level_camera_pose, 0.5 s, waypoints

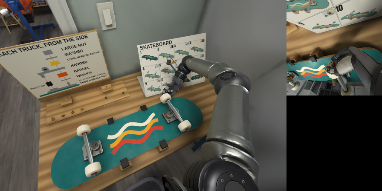R 107 532 423, -72 17 -68, 16 98 7, 14, tips 13 21 104, 13 58 106, 5 36 62, -8 34 55. Base. Head -25 52. Camera 635, 0 79 62, 100 0 0
R527633356428517432516598507014t500500500i500500500m500500500r500500500 B500500500 E500500

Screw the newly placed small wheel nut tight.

R527633355429519433519598508004t500506500i500492499r500500499
